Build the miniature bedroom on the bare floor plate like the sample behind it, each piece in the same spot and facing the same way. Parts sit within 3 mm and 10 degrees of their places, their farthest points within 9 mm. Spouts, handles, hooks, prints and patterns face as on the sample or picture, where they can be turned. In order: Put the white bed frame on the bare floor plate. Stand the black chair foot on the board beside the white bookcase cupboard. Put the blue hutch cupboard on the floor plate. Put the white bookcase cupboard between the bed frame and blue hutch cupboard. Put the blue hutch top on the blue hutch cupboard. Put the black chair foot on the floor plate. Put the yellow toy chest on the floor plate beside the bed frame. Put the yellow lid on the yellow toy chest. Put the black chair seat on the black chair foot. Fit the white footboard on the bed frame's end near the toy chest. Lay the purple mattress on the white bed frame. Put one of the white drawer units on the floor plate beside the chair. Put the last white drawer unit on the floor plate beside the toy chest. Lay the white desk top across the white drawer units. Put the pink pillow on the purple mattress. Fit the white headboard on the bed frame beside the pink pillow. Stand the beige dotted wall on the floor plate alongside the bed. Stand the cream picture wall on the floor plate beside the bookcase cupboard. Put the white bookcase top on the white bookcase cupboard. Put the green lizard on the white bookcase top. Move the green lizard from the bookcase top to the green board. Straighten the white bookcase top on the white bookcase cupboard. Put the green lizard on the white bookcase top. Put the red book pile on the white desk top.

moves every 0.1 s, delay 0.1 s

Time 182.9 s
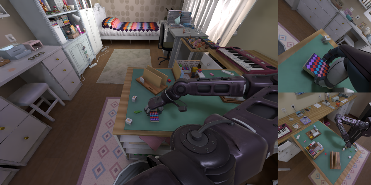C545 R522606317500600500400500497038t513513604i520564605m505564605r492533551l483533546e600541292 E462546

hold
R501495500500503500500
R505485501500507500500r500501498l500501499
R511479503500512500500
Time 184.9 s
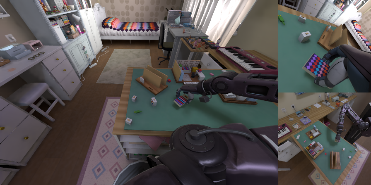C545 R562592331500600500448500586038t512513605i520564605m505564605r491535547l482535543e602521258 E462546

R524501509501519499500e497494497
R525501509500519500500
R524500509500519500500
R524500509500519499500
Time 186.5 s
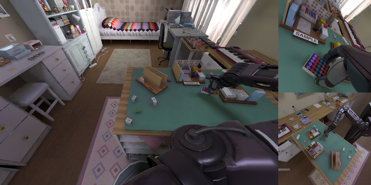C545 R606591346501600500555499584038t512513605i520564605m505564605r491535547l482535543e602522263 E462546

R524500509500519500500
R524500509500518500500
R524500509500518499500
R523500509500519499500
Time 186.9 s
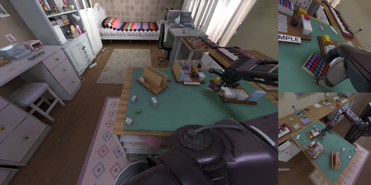C545 R617591349500600500576500565038t513513605i520564605m505564605r491536547l482535543e602524270 E462546

R524500509500519499500
R524500508500518499500
R524500508500518499500
R523500509500519499500
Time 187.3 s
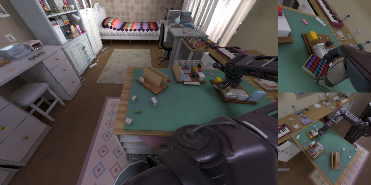C545 R628591353501600499591499541038t513513605i520564605m505564605r491536547l482535543e601526278 E462546

R524500509500519499500
R524501509500518499500t500515497m500494499
R524503509500518500500
R521507508500517499500
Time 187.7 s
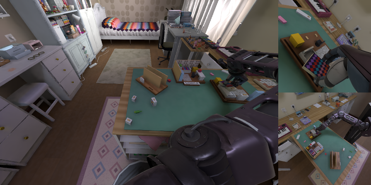C545 R639591357501600499599499515038t513513605i520564605m505564605r491536547l482535543e599531288 E462546

R519511507500516499500e488519530
R514516505500512499500
R507520502500507499500
R502517500
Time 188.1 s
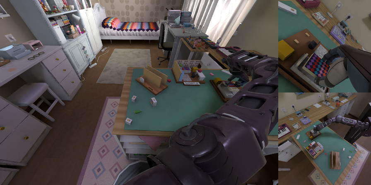C545 R648596360500600498600500492038t512514605i520564605m505564605r491536547l482535543e595540300 E462546

R499509499
hold
hold
hold
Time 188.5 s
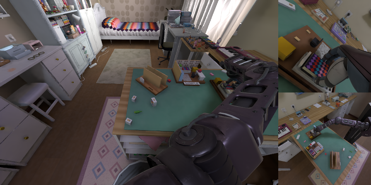C545 R648600360501600499599499489038t512514605i520564605m505564605r491536547l482535543e595543302 E462546

hold
R499500499
R499499498
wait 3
R498503500
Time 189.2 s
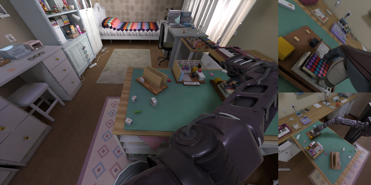C545 R648600360501600498599499489038t512514605i520564605m505564605r491536547l482535543e595542302 E462546

R497505500
R498505500
R498504499
R498503499
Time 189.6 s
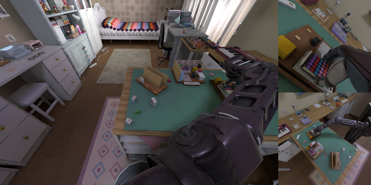C545 R648602360501600498599499489038t512514605i520564605m505564605r491536547l482535543e595543302 E462546

R499503499
R499503499
hold
R499502500
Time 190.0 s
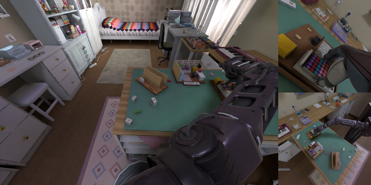C545 R648602360501600499599499489038t512514604i520564605m505564605r491536547l482535543e595543302 E462546

hold
hold
Rt502518496i499491498m500491497
Rt504531490i499484496m500485495r500500501l500500501
R499503499t505540484i498479494m499480493
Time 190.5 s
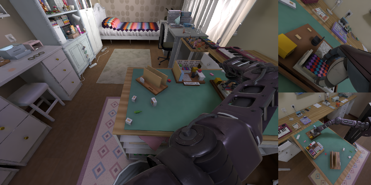C545 R648603360501600498599499489038t513513604i520564605m505564605r491536547l482535543e595544303 E462546

R498503499t505541483
R498505499501501500500t505541483i498478494m499480493r500501499
R498508498l500500499
R498510499501500501500
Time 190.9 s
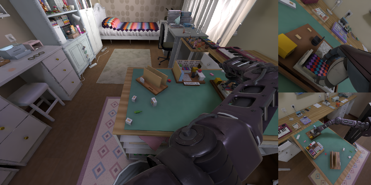C545 R648603360501600499599499489037t513514604i520564605m505564605r491536548l481535543e595543302 E462546

R498512499
hold
hold
R498507500t502532490i498483496m498485496
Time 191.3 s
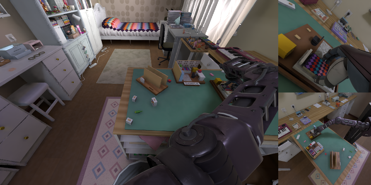C545 R649603360502600501599498489037t514514604i521564605m506563604r491537547l481535543e596543303 E462546

R498504500t500511498i499494499m499495499
R498502500t500499500i500501500m500501500
Rt501497500i500503500m501503500
R498501499t501496500i500506500m501505500
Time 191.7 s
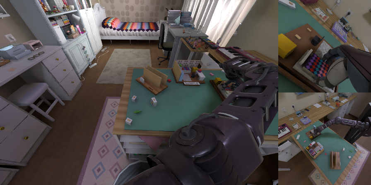C545 R648603360501600500599499489040t513512604i520564605m506564604r491537547l481535543e595543302 E462546

R498499499t500492500i500510500m500510501r500498502l501499503
R499493499t499494500i500510500m499511501r500499503
R499488499t499498500i500503500m499506501r500498505l501498505
R498491499i500498500m499499500r500499503l500499503
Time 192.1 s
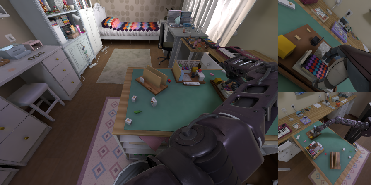C545 R648601359500600500599500489057t513505604i520574605m506575605r492535549l482534545e595542301 E462546

Rm500496500r500500502l500500503
R499500500t500501500r500500502l500500502
Rm500498500
R499499499r500500502
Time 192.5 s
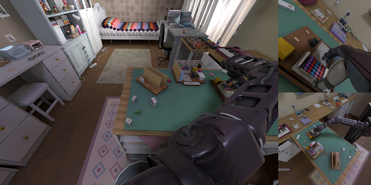C545 R648599360500600500599500489052t513507604i520572605m506572605r492534553l482533549e595541301 E462546

R498490499r500500502l501500501
R498480499
R499477499
R499480499r500499501e497489501
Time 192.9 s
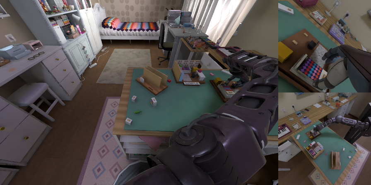C545 R648592359500600500599500489052t513507604i520572605m506571605r492534555l482533550e596539300 E462546

R499489500e496492501
hold
hold
hold
R498500499 B499501500
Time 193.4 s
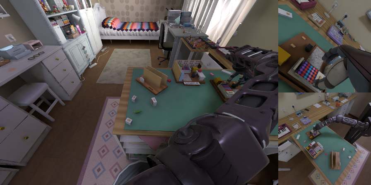C545 R648589360500600500599500489052t513507604i520572605m506571605r492533556l482533550e595536300 E462546

B493506500
B482516500
B471527500
B464532500
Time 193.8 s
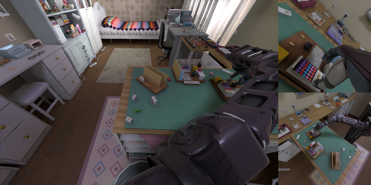C546 R647590359500600499599500489052t513507604i520572605m506571605r492533556l482533550e595536298 E462546

B464532499
B471527499
B482517500
hold
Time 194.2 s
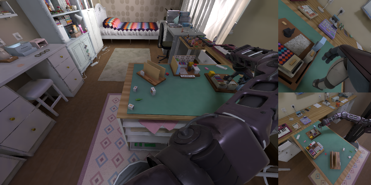C545 R648588360500600501599500489052t513507604i520572605m506571605r492533556l482533550e595536301 E462546

hold
hold
hold
hold
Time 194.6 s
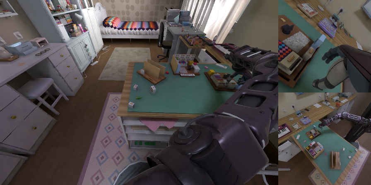C545 R647590360500600500599500489052t513507604i520572605m506571605r492533556l482533550e595537299 E462546

hold
hold
hold
hold
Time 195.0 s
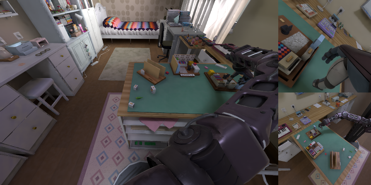C545 R648589359500600500599500489052t513507604i520572605m506571605r492533556l482533550e595536300 E462546

hold
R490500498500495500500t500503500i499499500m500499500
R480501496500490500500t500512500i499494500m500495500r500501498l500500499e502478486
R472500494500486500500t500506500i499497500m500497500r500500499l500499500e501471481
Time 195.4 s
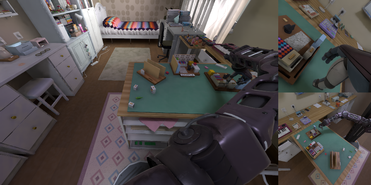C545 R645589359500600500600500494050t513508604i520571605m506571605r492533556l482533550e595535298 E462546

R466501493500484500500t501515498i500492499m500492499r500500498l500500499e502474479
R464502493500483500500t500496500i500501500m500501500r500500501l500500501
R463502493500481500500
R462501493500481501500
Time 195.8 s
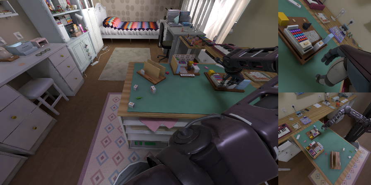C545 R631590357501600500598499518037t513517604i520566605m506566605r492534555l482533550e596524290 E462546

R462501494500481501500
R462502494500481501500
R463502494500482500500e502495484
R463502493500482500500e503498485
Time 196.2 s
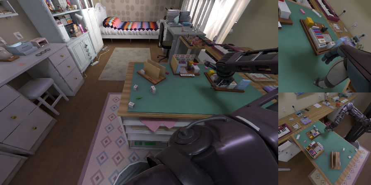C545 R613590354501600501588499548045t513511605i520568605m506569605r492534555l482533550e597517280 E462546

R462501494499481501500
R462501494499481501500
R462502494500481500500
R463502494500481500500
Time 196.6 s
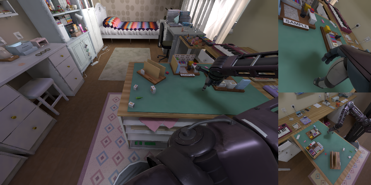C545 R597590351501600500571499571045t513511605i520569605m506569605r492534555l482533550e597516276 E462546

R463502494500481500500
R462502494500481501500
R462502493500482501500
R462502493500482500500
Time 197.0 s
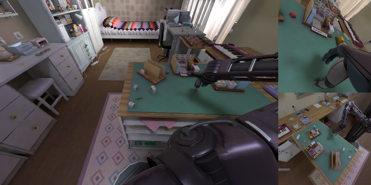C545 R583590349500600501551499586045t513511605i520569605m506569605r492534555l482533550e597516274 E462546

R462502494499481500500
R462502494499481501500
R462502494500481501500
R461502493500481500500
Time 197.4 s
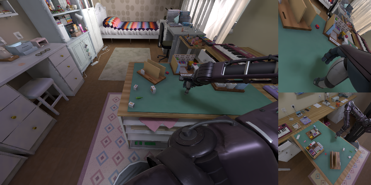C545 R567591346500600500526500597045t513511605i520569605m506569605r492534555l482533550e597516275 E462546

R462502494500481500500
R462503494500481500500
R462503494499481501500
R462502494499481501500
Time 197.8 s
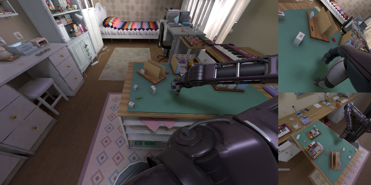C545 R551591344501600500497500600045t513511605i520569605m506569605r492534555l482533550e597517279 E462546

R462502493500481500500
R462502493500481500500
R462502493500481500500
R462502494500481500500
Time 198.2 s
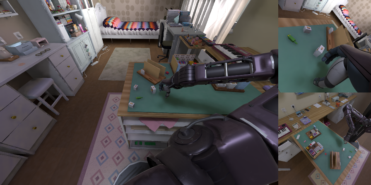C545 R535591341500600500469500595045t513511605i520569605m506569605r492534555l482533550e596520287 E462546

R463503494500481501500
R463503494500481501500
R462502493500481500500
R461502493500481500500
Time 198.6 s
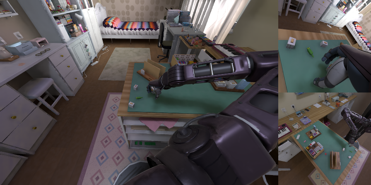C545 R518592338501600500441500581045t513511605i520569605m506569605r492534555l482533550e593529300 E462546

R461502493500481500500
R462503494500481500500
R463505494499482501500
R465508494499483501500e474572525
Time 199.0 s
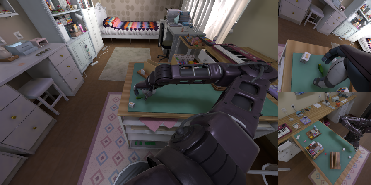C545 R502593336500600500421500562045t513511605i520569605m506569605r492534555l482533550e587553313 E462546

R468511494500484500500e471553520
R477516495501488500500
R486519496500492500500
R494514498500496500500
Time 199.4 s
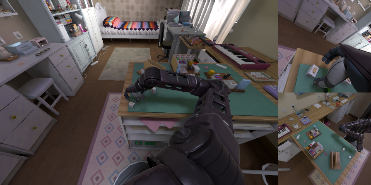C545 R493598334500600500412500547045t513511605i520569605m506569605r492534555l482533550e579568318 E462546

hold
hold
hold
R500509499
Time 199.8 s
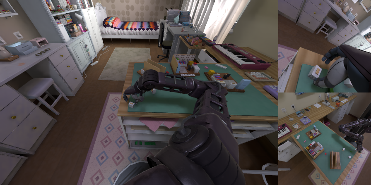C545 R492600334500600500411500545045t513511605i520569605m506569605r492534555l482533550e578571319 E462546

R500518499500501500500
R500519499
R499517499
R499510500
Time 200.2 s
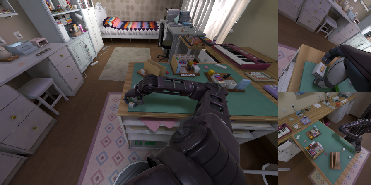C545 R492606334500600500411500546045t513511605i520569605m506569605r492534555l482533550e579572317 E462546

R499504500
hold
hold
R500501499t500505500i500495500m500495500
hold
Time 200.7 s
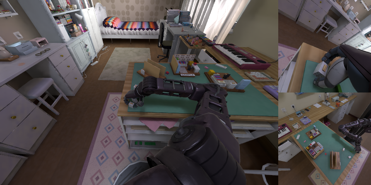C545 R492608334500600500411500546045t513511605i520568605m506569605r492534555l482533550e579573317 E462546

Rt500505500i500495500m500495500
Rt500504500i500495500m500495500
Rt500504500i500495500m500495500
Rt500504500i500495500m500495500
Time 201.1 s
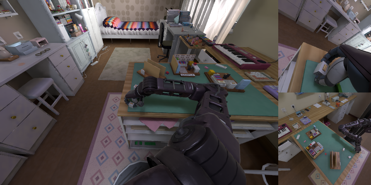C545 R492608334500600500411500546033t513516605i519562605m506562605r492534555l482533550e579572317 E462546

Rt500504500i500495500m500495500
Rt500502500i500495500m500495500
Ri500499500m500499500
Rt500509498i500498499m500498499r500500499l500500499
Rt501515496i500496498m499496498r500500497l500500498
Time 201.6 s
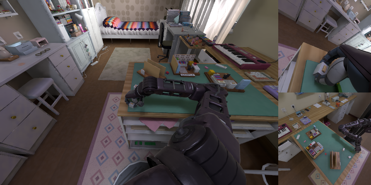C545 R492608334500600500411500546027t513517605i520557606m506557606r492534555l482533550e579572317 E462546

Rt501515496i499494498m499495498l501500498
R499496499i499492499m499493498l501500498
R499489499i499492498r500500498l501501498
R499482500r500500498
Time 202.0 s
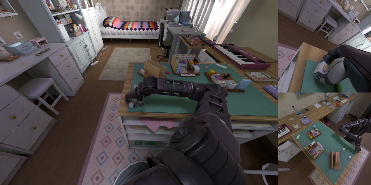C545 R492607334500600500411500546025t513520604i520558605m505558605r492534553l482533548e579572317 E462546

R499478500t501513497r500500498l500500498
R499479499
R500482499r500500498l500500498e499487504
R500487499e500487503
